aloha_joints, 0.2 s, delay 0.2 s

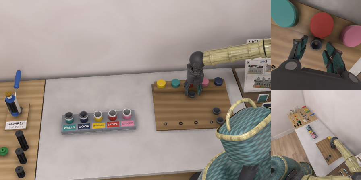R joints 133 55 31 110 -73 -63 -108, 679 -391 54, 0 1 -100, -55 -84 -1, 58. Torso joints 550. Base. Camera -207 633 1551, 54 -39 -75, -59 -81 0
[2.329, 0.963, 0.543, 1.924, -1.272, -1.102, -1.892, 0.52, 0.550, 0.000, 0.000, 0.000]

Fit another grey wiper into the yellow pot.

[2.308, 0.965, 0.545, 1.926, -1.296, -1.085, -1.880, 0.32, 0.550, 0.000, 0.000, 0.000]
